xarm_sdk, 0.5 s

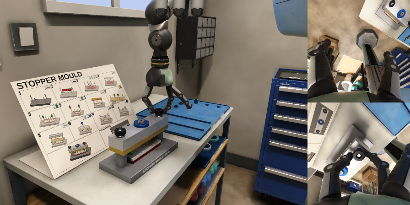R 455 -124 145, 1 -1 -100, -95 -32 -1, 26, tips 0 -22 146, 23 104 128, 0 22 150, -23 103 128. L 373 241 446, 0 0 -100, 0 -100 0, 126, tips 0 76 145, 23 -74 147, 0 -74 147, -23 -74 147. Base. Camera 355 640 418, 15 -94 -31, -99 -15 1
right.set_servo_cartesian([455.1, -124.2, 144.9, -179.6, -0.6, -71.2])
right.set_gripper_position(177)
right.move_thumb(0.0, -22.5, 145.6)
right.move_index(23.0, 103.7, 128.1)
right.move_middle(0.0, 21.5, 150.4)
right.move_ring(-23.0, 103.1, 128.1)
left.set_servo_cartesian([372.8, 241.4, 445.9, 179.9, 0.1, 0.0])
left.set_gripper_position(850)
left.move_thumb(0.0, 75.7, 144.9)
left.move_index(23.0, -74.0, 146.6)
left.move_middle(0.0, -74.0, 146.6)
left.move_ring(-23.0, -74.0, 146.6)
base.move(0.0, 0.0, 0.0)

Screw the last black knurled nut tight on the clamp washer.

right.set_servo_cartesian([454.4, -124.6, 144.2, -179.3, -0.1, -133.7])
right.set_gripper_position(77)
right.move_thumb(0.0, -12.7, 141.3)
right.move_index(23.0, 103.7, 128.0)
right.move_middle(0.0, 9.7, 147.4)
right.move_ring(-23.0, 103.1, 128.0)
left.set_servo_cartesian([372.5, 241.1, 446.0, 180.0, 0.1, 0.0])
base.move(0.0, -0.1, 0.0)
